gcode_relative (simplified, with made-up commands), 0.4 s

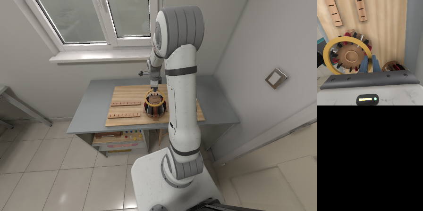R 566 -61 190, 14 -4 -99, 91 -38 15, 12. Base. Head -20 52. Camera -6 124 760, 58 -22 -78, -35 -94 0

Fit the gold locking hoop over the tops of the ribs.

G91 G1 X0.5 Y0.0 Z-12.4 A0.0 B0.0 C0.0 S9.1
